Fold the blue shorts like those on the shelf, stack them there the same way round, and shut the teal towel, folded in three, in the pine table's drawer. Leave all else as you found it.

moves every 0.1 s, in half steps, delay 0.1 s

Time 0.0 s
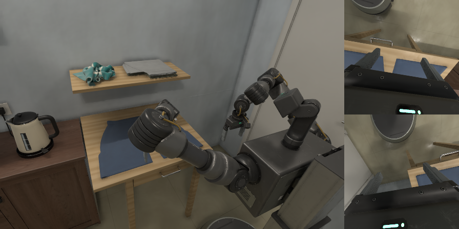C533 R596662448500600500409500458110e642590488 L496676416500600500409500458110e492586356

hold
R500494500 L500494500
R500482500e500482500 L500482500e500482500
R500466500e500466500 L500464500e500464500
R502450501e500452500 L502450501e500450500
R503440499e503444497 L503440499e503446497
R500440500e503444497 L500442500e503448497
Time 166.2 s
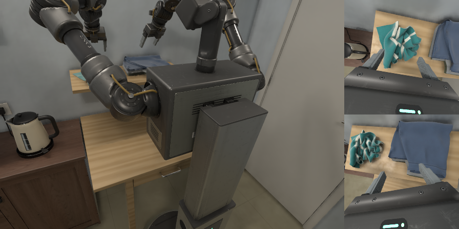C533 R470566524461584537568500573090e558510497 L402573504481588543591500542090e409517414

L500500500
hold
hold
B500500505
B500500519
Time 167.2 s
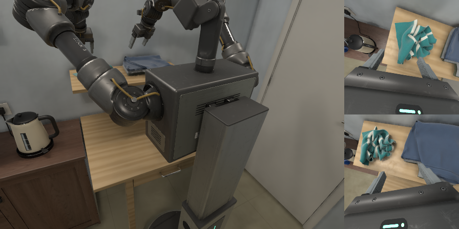C533 R452566513457585531558499581090e543510499 L387573484475588540585499553090e406517395

R512500508499500502500 L512498510499500502500
hold
hold
hold
hold
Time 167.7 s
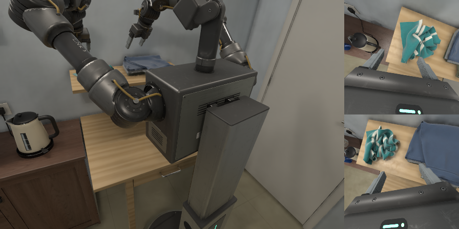C533 R453566514456584531558500582090e544510499 L388573485474588539584500554090e407517396

hold
hold
hold
R504502499499498502480 L498504512500498500460
R498504493501496503500 L489512522502498501460
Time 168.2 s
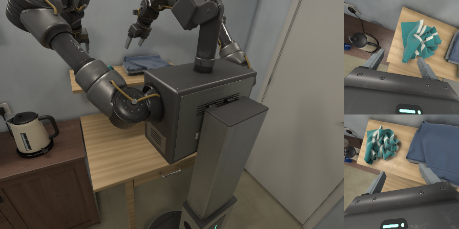C533 R452566513456584531557500582090e544510499 L388573484474588540584500554090e407517396

R494508486501494503500 L477524535503496503460
R493510483503492503500 L472530544503494503462
R493514481503490505500 L467536553503494503500
R495514482502490507500 L467536559505492504500
R498514480502490507500 L470538558505492504500
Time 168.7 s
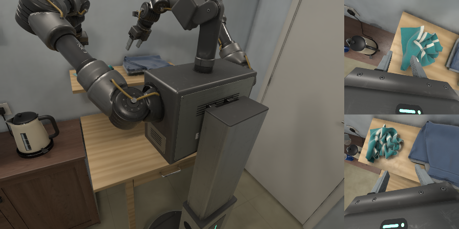C533 R451568510452582530552500585070e545511502 L381579493472587540582500557050e407523406

R496514480502490507500 L471538554507492504500
R494514477503488505500 L468538549506492506500
R493514477503488505500 L469538545506492506500
R493514477503488505500 L472538542505492504500
R496516480503490505500 L477536539505492504500
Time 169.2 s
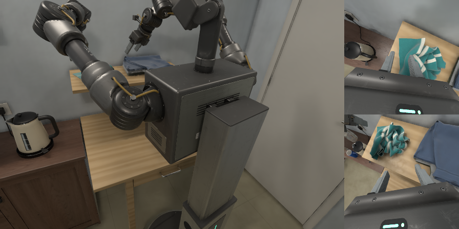C533 R450571505445579527544501590070e547513505 L373588505466584542578501563038e409531417

R496514480502490507500 L481536536505492504500
R494514477502488507500 L480536530505492506500
R494514477502488507500 L482536524505494504500
R493514477503488505500 L483536522505496504500
R494514479503490505500 L484536518
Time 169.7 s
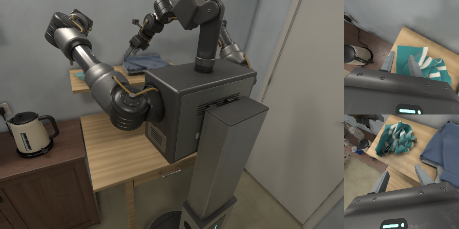C533 R449575500439576523536501593070e547516507 L368597513461582543574500567038e411539424

R494514477503490505500 L486536517
R494514479502488507500 L489536515
R496514480502488507500 L491534516
R495514482503490505500 L493532510
R495512482503492505500 L493530508
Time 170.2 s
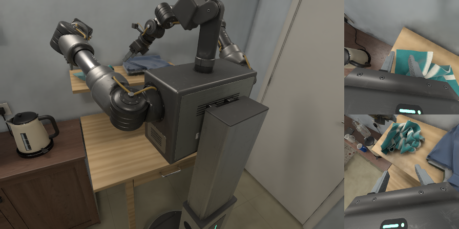C533 R448578495434572518528501596070e547519510 L365606517460581543574500568038e411546428

R495510484501492503500 L495524503
R496508486501494503500 L496516501
L498506499
hold
hold
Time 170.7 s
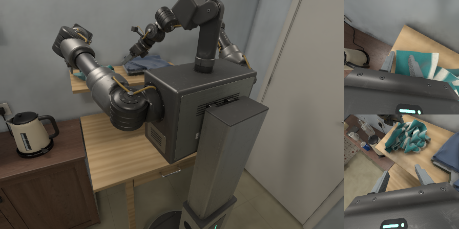C533 R447580492431571516523500597070e547520511 L364610517460581543574500568038e411548429

hold
L500500500
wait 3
R500500500
hold
hold
L499506497
L499512497
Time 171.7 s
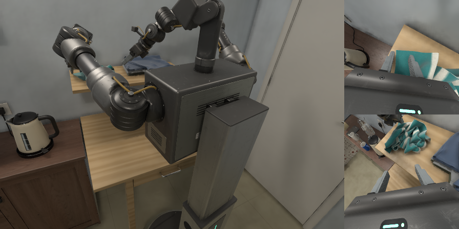C533 R447580492431571516523500597070e547520511 L364610518460581543574500568038e411548429

L499516497
L501512498
hold
R500498500
L500500500
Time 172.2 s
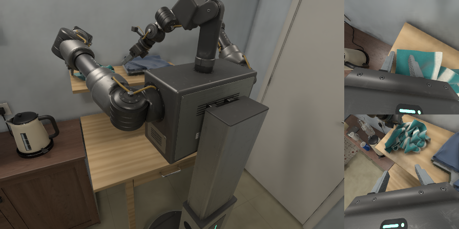C533 R447580492431571516523500597070e547520511 L364613517460581543573500568038e410549428

hold
hold
L500502500
hold
L500504500
hold
L500504500
hold
hold
L500504500
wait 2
L500506500498500499495
hold
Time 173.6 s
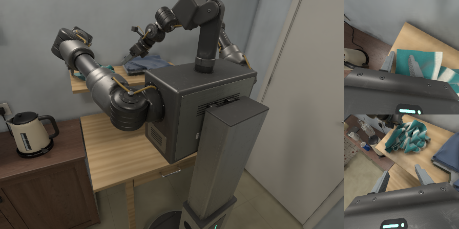C533 R447580492431571516523500597070e547520511 L364613517460581544573500568038e410550428

L500504500
L500504500500500500505
L498504499500500500504
hold
L498504499498500499514
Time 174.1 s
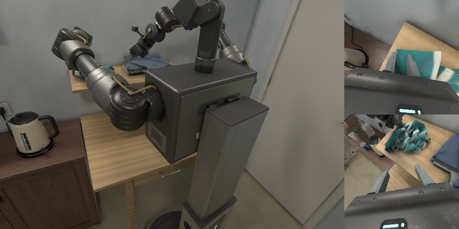C533 R447580492431571516523500597070e547520511 L364613517460581544574500568027e410550428

L498506499
L500506500497500501490
L500504500499500502481
hold
hold
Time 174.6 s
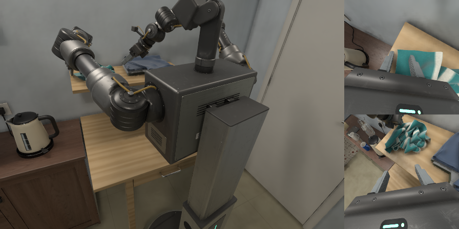C533 R447580492431571516523500597070e547520511 L364613517460580544574500568028e410550428

L498506499498500499500
hold
L498504499498500499494
hold
L498506499
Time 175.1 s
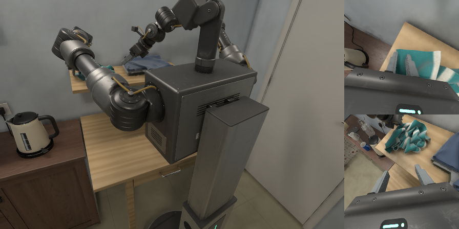C533 R447580492431571516523500597070e547520511 L364613517460581543574500568016e410550429

hold
L498504499500500500495
hold
hold
L498506499
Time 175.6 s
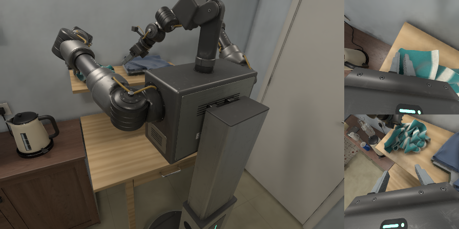C533 R447580492431571516523500597070e547520511 L364613517460581544574500568011e410550429

L498506499498500499496
L498504499
hold
hold
L498506499
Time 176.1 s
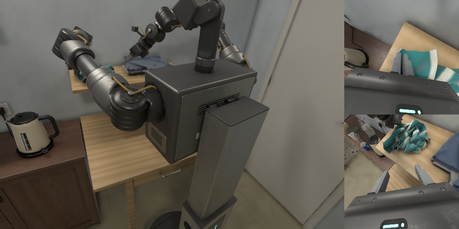C533 R447580492431571516523500597070e547520511 L364613517460581543574500568006e410550429

hold
L498504499
hold
hold
hold
hold
hold
hold
hold
hold
hold
L498506499
hold
L498504499
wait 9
L498506499
hold
L498504499
hold
hold
hold
hold
hold
hold
hold
hold
L498506499
hold
L498504499
hold
hold
hold
hold
hold
hold
hold
L498506499
hold
L498504499
hold
hold
hold
hold
L498506499
hold
hold
R498502499 L498504499
R497504497499500502500
R494506494501500503500 L497500497
R492506491501500504500 L497494497
R493508489501498504500 L497488497
R493508489501498504500 L497480497
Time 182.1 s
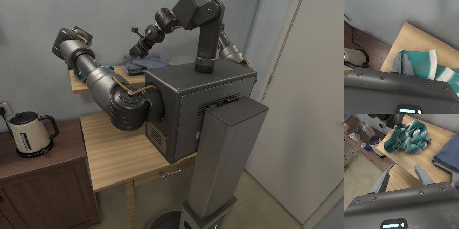C533 R446581491430569517523500597070e546521511 L364613517460581543574500568006e410549429

R495508490503500505500 L497470495500502500500
R493508489502500507500 L496462492
R493508487502500507500 L493456489500502500500
R493508487 L491450489500502500500
R493508489501500504500 L489444488500504500500
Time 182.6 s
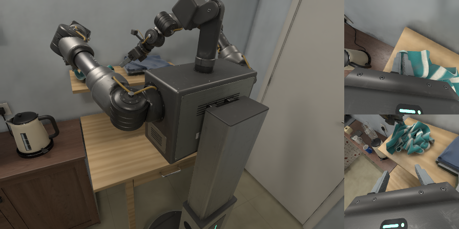C533 R444583488427566517523500597070e543523511 L363605515461581544574500567006e410544427

R493510489501500504500 L490442486500504500500
R493510489502500507500 L490444486500504500500
R493508489502500507500e491500495 L493448487
R493508489e491500495 L493450487500504500500
R493508489501500504500 L495452488
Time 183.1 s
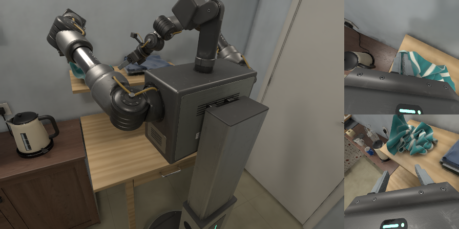C533 R442585486424562518523500597070e541523510 L361592512462581545576500565006e411538424

R493508489501500504500 L493454487501504503500
R493508489502500507500 L495454488501504503500
R493508489502500507500 L495456488502504501500
R493508487 L496456486502504501500
R493508489501500504500 L496456486502504501500
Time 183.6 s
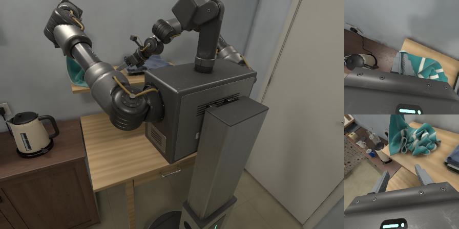C533 R441587483421559518523500597070e538525510 L359581510463580547579500562006e412532421

R493508489503500505500 L498458487502504501500
R493510489502500507500 L498458487502504501500
R493508489 L498460487501504503500
R493508489501500504500 L498462487500504500500
R494506492501500504500 L499466489500504500500
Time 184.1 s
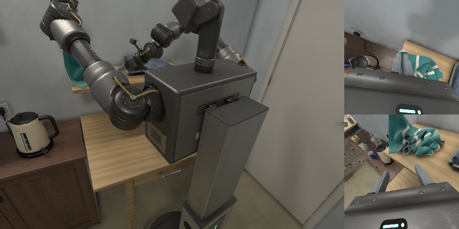C533 R439589481419555519523500597070e535527509 L359571506464579549581500559006e413528418

R496506492501500504500 L500474492500504500500
R497504495 L500482492
L499490496
hold
hold
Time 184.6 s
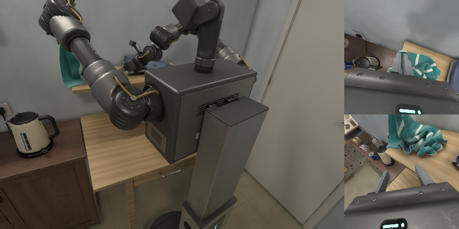C533 R438590479418553519523500597070e534528509 L359566504465579550582500558006e413526417

L502500501
hold
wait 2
L501498498
hold
hold
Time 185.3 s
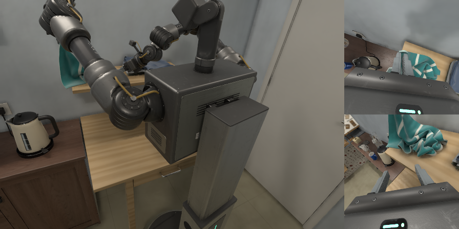C533 R438590479418553519523500597070e534528509 L359566504465579550582500558006e413526417

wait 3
L502500501
L505500504 B500500502
R497500497 L508500509502502501500 B500500506
R492500491502498501500 L510500514 B500500511
R486500485502496501500 L510500514500504500500 B500500515
R484500483500494500500 L513498519500504500500 B500500519
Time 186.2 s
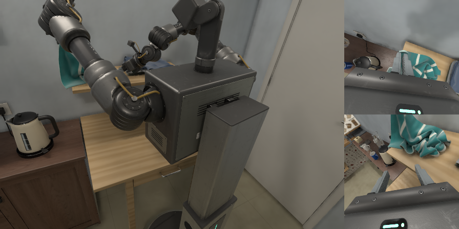C533 R435590475417553516519500598070e529528508 L358566502464579550581500559006e414526415

R488500486 L517498526500504500500 B500500521
R493500489 L525498535500506500500 B500500521
R498500493499498502500 L531500543500508500500e531506537 B500500519
R501498498 L531500547500508500500e532508539 B500500517
R505498504500500500500 L530500545499506502500 B500500514
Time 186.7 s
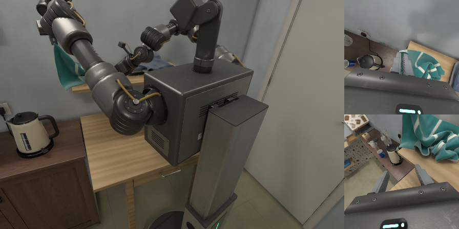C533 R427591465415553508510500600070e520529506 L355566498463579549580500560006e418528415

R507500511500502500500 L527498540500506500500 B500500510
R510502514500504500500 L525498535500506500500
R512500516500504500500 L520498529
R512498514500504500500 L519500527499504502500
R511498512 L513500519
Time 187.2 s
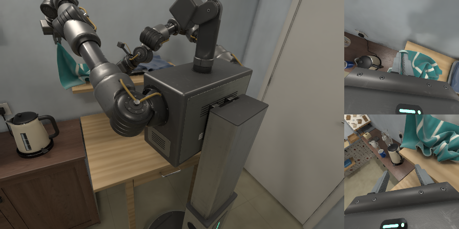C533 R427590466416553509510500599070e519529507 L358566503464579550581500558006e423531421

R505500506500502500500 L505500510502502501500
R501500503 L501498503e505510510
Le504508508
L500500500
hold
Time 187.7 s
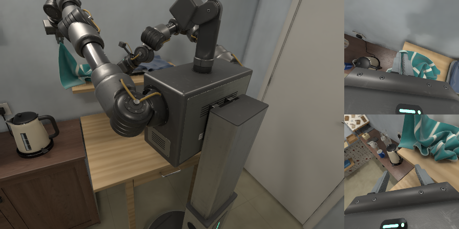C533 R428591467416553509511500599070e520529508 L359566504464579551582500558006e424533423

R501500498 L502500501e499498497
R501500498 Le499496496
hold
R498500499500500500474
R489502503
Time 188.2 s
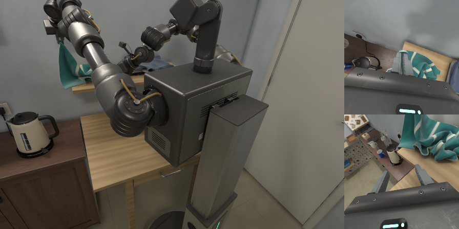C533 R428591467416553509511500599068e520529507 L359566504464579550582500558006e424532423

R478506510501498498500
R464512514499498496500
R455516517499496496500
R446518519500496494500
R441518521500496494500 L500500500
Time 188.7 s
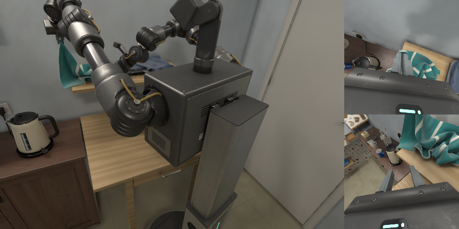C533 R419593470417556508509500600044e517534508 L359566504464579551582500558006e424532423

R438516523500496494500
R439518521499494496500
R439518521499494496500
R438520523500496494500
R437518522500496494500e466518475
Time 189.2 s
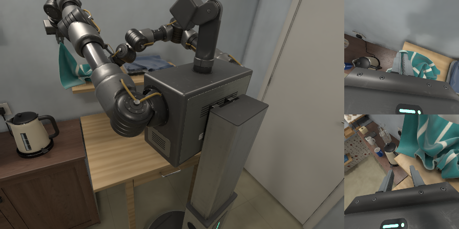C533 R404598475420560504505500600044e510541506 L359566505464579551582500558006e424532423

R439518521500496494500
R439518521500496494500
R441516521499496496500
R445516521499496496500
R450514518499496496500
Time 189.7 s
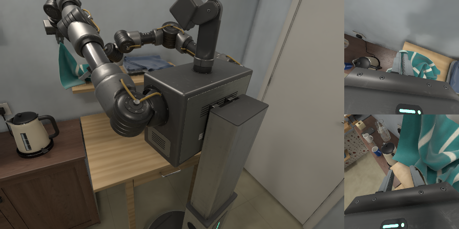C533 R390602480423564501502500600044e501547498 L359566504464579551582500558006e424532423

R460512513
R474508509501498498500
R488502505
hold
hold
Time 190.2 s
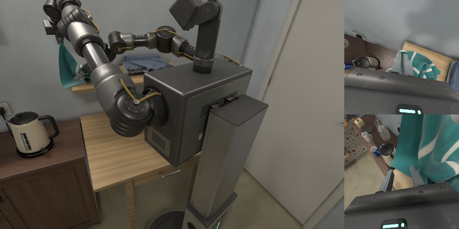C533 R384604481425566500500500600044e497550493 L359566504464579551582500558006e424532423

hold
R481508500
R461516498
R453522496
R457520497500502500500
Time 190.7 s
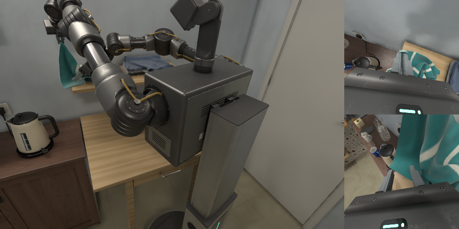C533 R378606481425566500500500600044e493554487 L359566505464579551582500558006e424532423

R468518501
R479516500
R489514501
R494514500
R496512501
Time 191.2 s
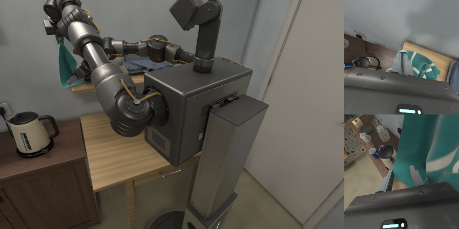C533 R373611481425566500501500600044e488559480 L359566504464579551582500558006e424532423

R496510499
R498506499
hold
hold
hold
hold
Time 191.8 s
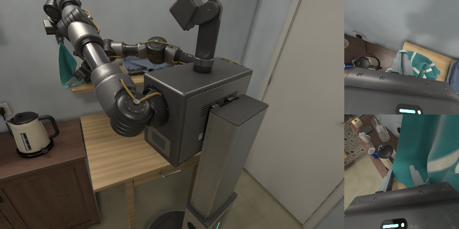C533 R373612481425566501501500600044e488560480 L359566504464579551582500558006e424532423

hold
R500504500
R503506499
R503508499
R502508501
R500512500
R500500500
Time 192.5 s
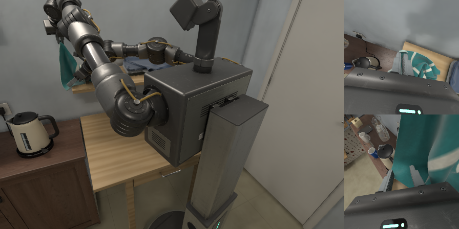C533 R373613481424565501501500600044e488561480 L359566504464579551582500558006e424532423

hold
hold
hold
hold
hold
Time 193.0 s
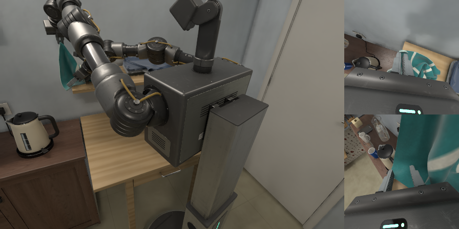C533 R373613481424565501501500600044e488561480 L359566504464579551582500558006e424532423

hold
hold
R502502501
R506504502
R510504503
R513504504
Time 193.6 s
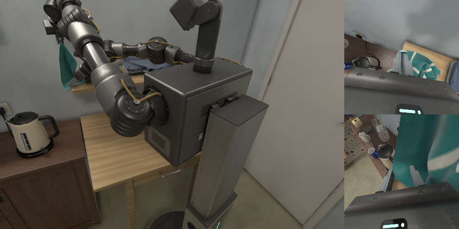C533 R373613481424565501501500600044e489560481 L359566504464579551582500558006e424532423

R515502505
R515504505
R517504505
R517504505
R515504505
